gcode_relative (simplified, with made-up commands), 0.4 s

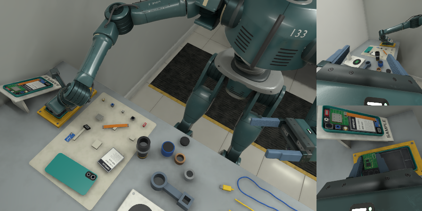R 529 -537 42, 0 -67 -74, -100 1 0, 39. L 402 103 277, 49 -87 -7, -83 -44 -36, 110. Base. Camera 808 -13 773, -54 -24 -81, -53 84 11

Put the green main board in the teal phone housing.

T1 G91 G1 X-0.4 Y0.8 Z-8.3 A-0.4 B-0.3 C0.0 S36.9
